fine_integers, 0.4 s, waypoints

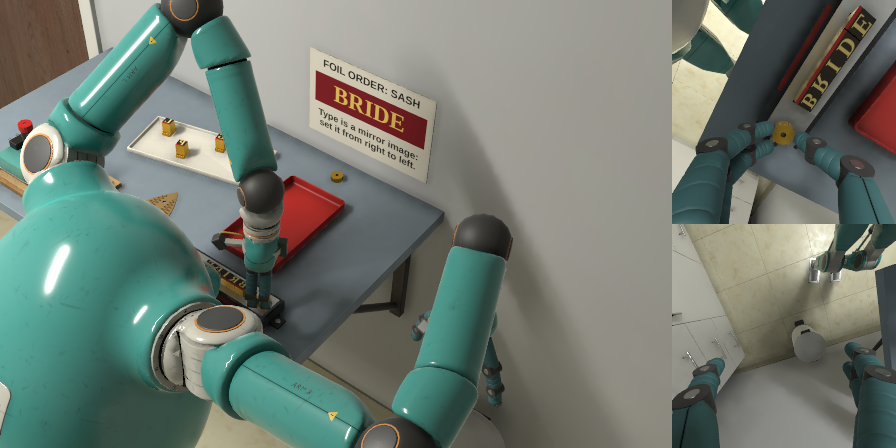R 351 -396 220, 0 0 -100, 0 100 0, 126, tips 0 -75 146, 12 74 147, -12 74 147. L 281 -2 59, -1 1 -100, 71 71 0, 21, tips 0 20 145, 12 -19 146, -12 -19 146. Base. Camera -277 -888 1207, 46 57 -68, 79 -61 3
35116,-39568,21987,-5,-31378,8,12610,0,-7490,14558,1151,7365,14673,-1152,7365,14673,28106,-245,5949,-12013,-28897,-45,2109,0,1959,14538,1151,-1863,14598,-1152,-1857,14620,0,0,0

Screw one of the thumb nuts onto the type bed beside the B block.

35114,-39592,22012,-4,-31385,5,12610,0,-7487,14559,1152,7361,14675,-1151,7361,14675,28090,-243,5672,-3079,-31155,-119,2070,0,1967,14535,1151,-1873,14593,-1152,-1822,14608,10,-18,-1
